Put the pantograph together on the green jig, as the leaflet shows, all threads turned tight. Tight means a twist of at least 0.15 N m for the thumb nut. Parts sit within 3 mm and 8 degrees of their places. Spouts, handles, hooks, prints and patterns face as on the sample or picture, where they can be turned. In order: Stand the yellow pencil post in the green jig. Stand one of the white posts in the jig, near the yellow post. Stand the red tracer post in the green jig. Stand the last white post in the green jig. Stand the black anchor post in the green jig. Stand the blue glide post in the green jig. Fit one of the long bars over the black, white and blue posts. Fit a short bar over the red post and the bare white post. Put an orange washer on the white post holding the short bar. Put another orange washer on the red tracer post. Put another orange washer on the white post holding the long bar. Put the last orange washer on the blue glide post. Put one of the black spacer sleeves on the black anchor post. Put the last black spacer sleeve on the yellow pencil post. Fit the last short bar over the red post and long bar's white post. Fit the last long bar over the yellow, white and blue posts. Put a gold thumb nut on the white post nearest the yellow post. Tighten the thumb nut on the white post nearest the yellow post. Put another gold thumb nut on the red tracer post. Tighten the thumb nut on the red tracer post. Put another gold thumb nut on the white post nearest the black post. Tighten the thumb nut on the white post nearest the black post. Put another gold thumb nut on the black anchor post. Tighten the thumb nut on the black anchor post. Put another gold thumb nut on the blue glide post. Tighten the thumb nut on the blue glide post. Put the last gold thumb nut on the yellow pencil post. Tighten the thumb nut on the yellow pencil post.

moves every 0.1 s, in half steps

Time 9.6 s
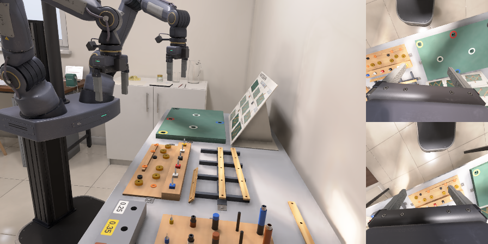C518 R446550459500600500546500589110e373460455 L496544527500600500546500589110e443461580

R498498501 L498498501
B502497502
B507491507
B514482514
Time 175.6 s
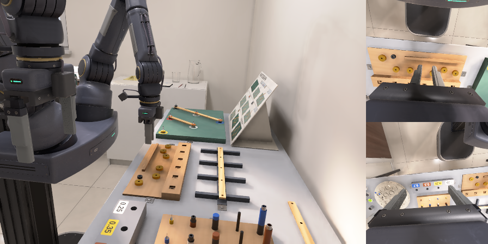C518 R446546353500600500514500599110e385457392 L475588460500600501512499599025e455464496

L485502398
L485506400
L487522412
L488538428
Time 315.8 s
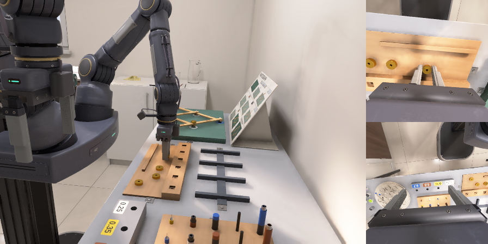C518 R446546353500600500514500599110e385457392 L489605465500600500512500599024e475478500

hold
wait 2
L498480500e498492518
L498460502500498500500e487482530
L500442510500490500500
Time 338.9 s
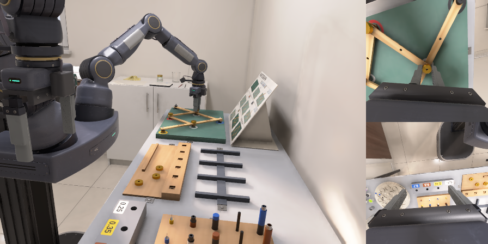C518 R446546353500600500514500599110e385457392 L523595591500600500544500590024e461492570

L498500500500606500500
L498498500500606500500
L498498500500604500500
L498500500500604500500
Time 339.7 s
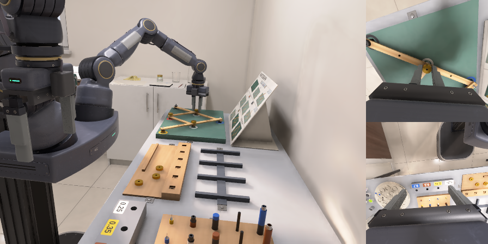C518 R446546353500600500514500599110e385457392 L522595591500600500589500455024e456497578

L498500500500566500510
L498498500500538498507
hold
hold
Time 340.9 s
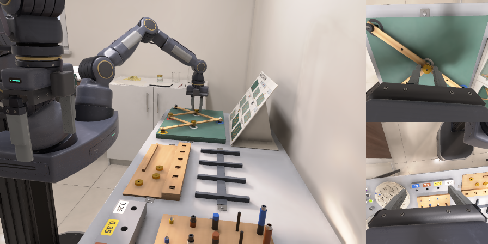C518 R446546353500600500514500599110e385457392 L523595591500600500599500487031e457496576

L498498500500396500500
L498498500500394500500e510492486
L498498500500394500500
L498498500500394500500
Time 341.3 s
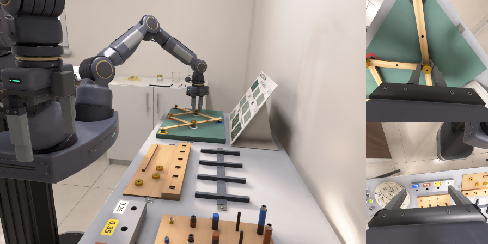C518 R446546353500600500514500599110e385457392 L523595591500600500578500562031e459494573

L498498500500394500500
L498498498500396500500
L498498498500398500500
L498498500500396500500
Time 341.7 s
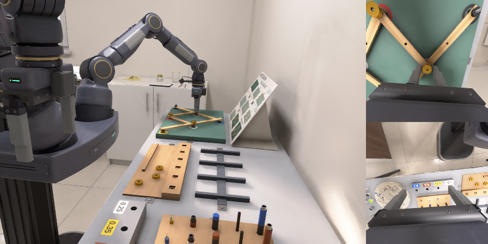C518 R446546353500600500514500599110e385457392 L523595591500600500511500599031e463491568

L498496500500396500500
L498496500500394500500
L498498500500396500500e510494486
L498500500500394500500
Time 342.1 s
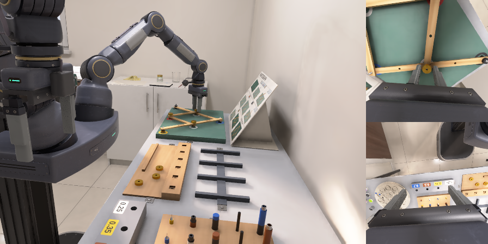C518 R446546353500600500514500599110e385457392 L522595591500600500437500577031e466490564

L498500498500394500500
L498498498500396498500
L498498500500394498500
L498498500500396500500
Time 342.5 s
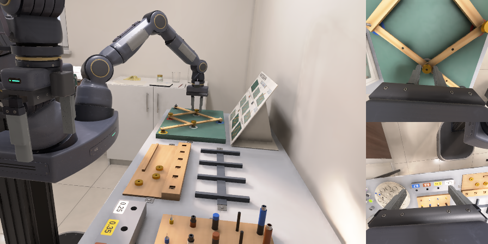C518 R446546353500600500514500599110e385457392 L522595591500600500400500509031e469488560

L498498500500396500500
L498498500500396500500
L498498498500394500500
L498498498500394500500
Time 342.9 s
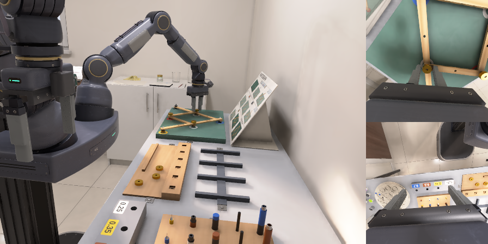C518 R446546353500600500514500599110e385457392 L523595591500600500423500436031e473488555

L498498500500400500500
L498498500500412498500
L498498500500434498500
L498500500500462500500e502502498
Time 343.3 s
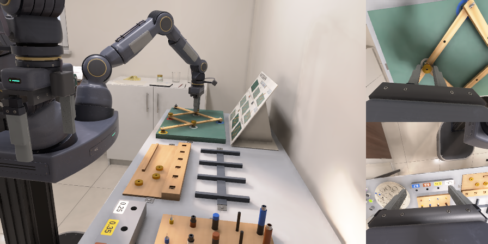C518 R446546353500600500514500599110e385457392 L522595591500600500472500404031e476488550

hold
hold
L498498498500502500469
hold
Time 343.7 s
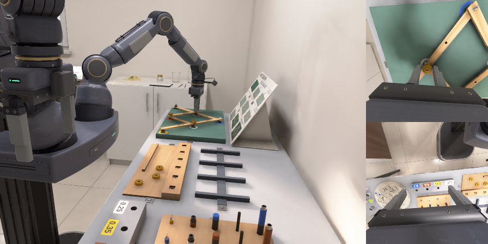C518 R446546353500600500514500599110e385457392 L522595591500600500474500403031e475488551

hold
L498498500
hold
hold
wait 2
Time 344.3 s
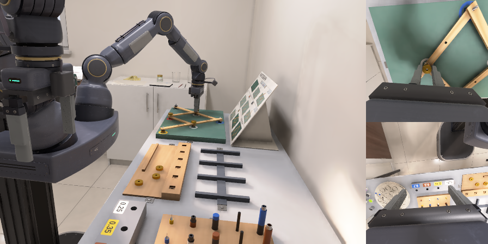C518 R446546353500600500514500599110e385457392 L522595591500600500474500403024e475488551

L498498500500526500500
L498498500500556500500
L498498500500580500500
L498498500500596500500
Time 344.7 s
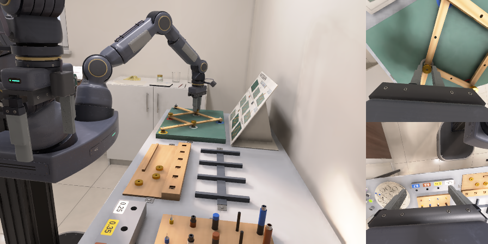C518 R446546353500600500514500599110e385457392 L522595591500600500434500425024e474488553

L498498500500604500500
L498498500500604500500
L498498500500606500500
L498498500500606500500
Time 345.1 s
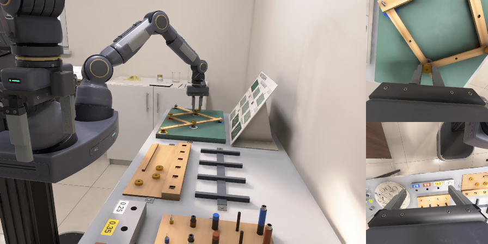C518 R446546353500600500514500599110e385457392 L522595591500600500400500495024e470488558

L498498500500604500500
L498498500500606500500
L498498500500604500500
L498498500500606500500
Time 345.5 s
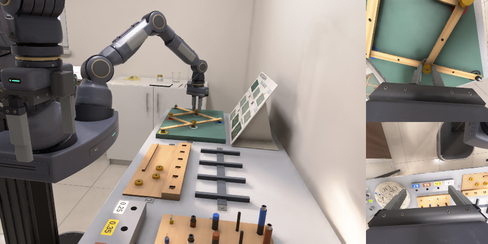C518 R446546353500600500514500599110e385457392 L523595591500600500426500568024e467489562

L498498500500606500500
L498498500500604500500e481508526
L498498500500606500500
L498498500500608500500
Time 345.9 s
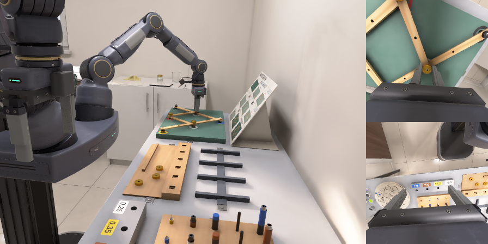C518 R446546353500600500514500599110e385457392 L523595591500600500497500600024e464490567

L498498500500606500500
L498498500500604500500
L498498500500604500500
L498498500500604500500
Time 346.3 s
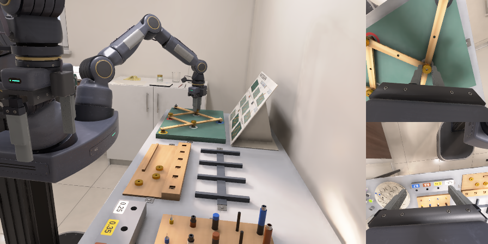C518 R446546353500600500514500599110e385457392 L523595591500600500561500579024e461493571

L498498500500606500500
L498498500502608498500
L498498500502606498500
L498498500500604500500e486516520
